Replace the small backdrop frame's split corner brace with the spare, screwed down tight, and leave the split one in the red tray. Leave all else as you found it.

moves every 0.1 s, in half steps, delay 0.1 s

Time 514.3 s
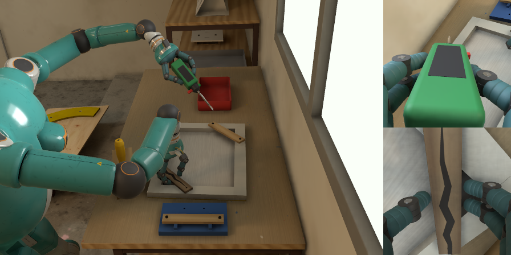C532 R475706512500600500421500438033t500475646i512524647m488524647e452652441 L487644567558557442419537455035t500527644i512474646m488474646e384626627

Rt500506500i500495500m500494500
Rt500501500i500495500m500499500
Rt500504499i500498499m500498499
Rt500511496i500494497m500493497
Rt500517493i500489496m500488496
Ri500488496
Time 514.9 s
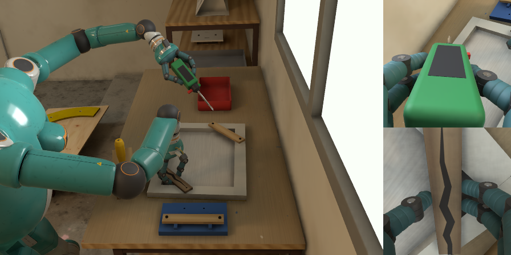C532 R475706512500600500422500438028t500477645i512522646m488522646e452652441 L487644567558557442419537455035t500527644i512474646m488474646e384626627

Rt500516494m500487496
Ri500487496
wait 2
R500486500
R500470500
R500450500
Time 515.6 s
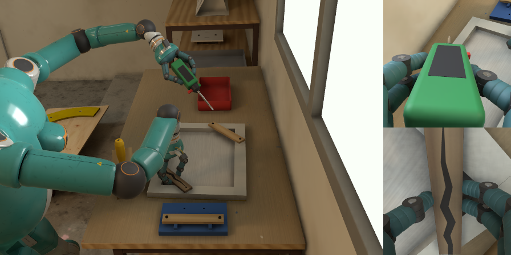C532 R475705512500600500422500438027t500478645i512522646m488522646e453652441 L487644567558557442419537455035t500527644i512474646m488474646e384626627

R500442500
R500444500
R500456500
R500474500
hold
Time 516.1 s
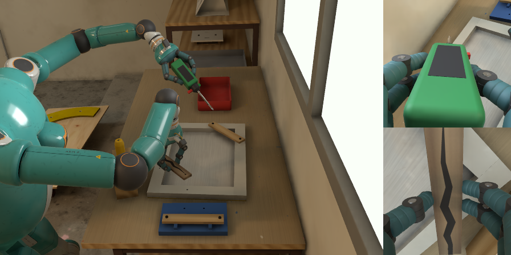C532 R475691513500600500421500438027t500478645i512522646m488522646e454645441 L487644567558557442419537455035t500527644i512474646m488474646e384626627

hold
hold
hold
B501502501
B503504502
B504508504
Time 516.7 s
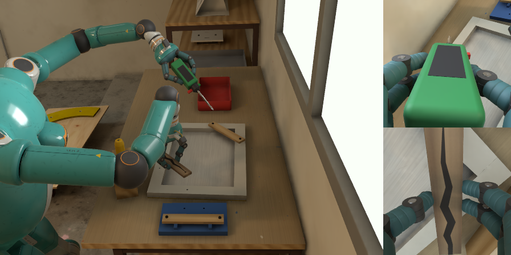C532 R476691514500600500422500438027t500478645i512522646m488522646e455645442 L487644568559557443419537454035t500527644i512474646m488474646e384626628

B506511505
B508514507
B510517508
B511520509
B513523511
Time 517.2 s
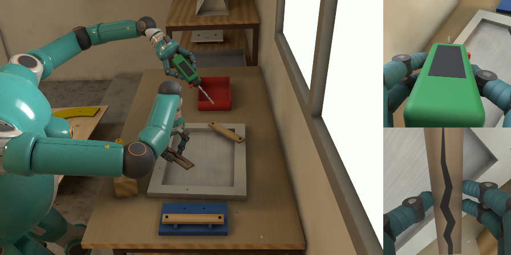C532 R478691526500600500423500436027t500478645i512522646m488522646e459645454 L488644581560557444420537452035t500527644i512474646m488474646e383626638

B514526512
B516528513
B517530514
B518532515
B519534516
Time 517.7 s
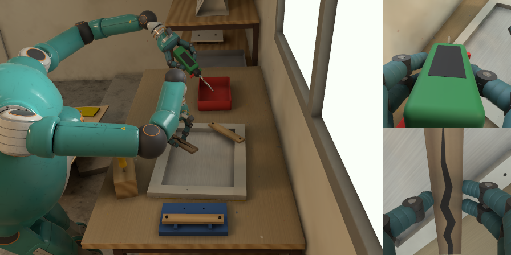C532 R481691549500600500427500432027t500478645i512522646m488522646e466645477 L488644605563557447423537448035t500527644i512474646m488474646e381626656

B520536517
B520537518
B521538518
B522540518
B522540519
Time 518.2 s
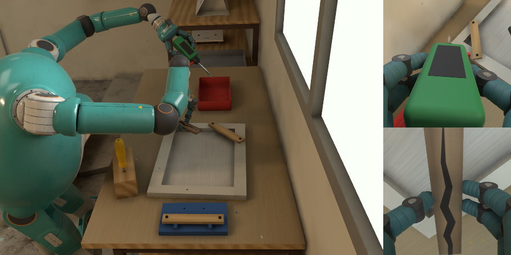C532 R483691580500600500431500427027t500478645i512522646m488522646e473645507 L487644636566557452426537443035t500527644i512474646m488474646e377626680

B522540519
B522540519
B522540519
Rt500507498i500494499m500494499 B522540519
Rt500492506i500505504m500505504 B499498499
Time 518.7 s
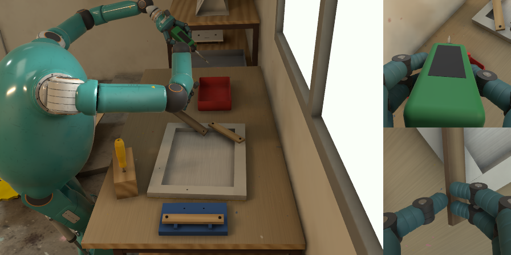C532 R484691613500600500437500423000t500494639i512509642m488509643e479645539 L483644669569557457431537438035t500527644i512474646m488474646e370626705

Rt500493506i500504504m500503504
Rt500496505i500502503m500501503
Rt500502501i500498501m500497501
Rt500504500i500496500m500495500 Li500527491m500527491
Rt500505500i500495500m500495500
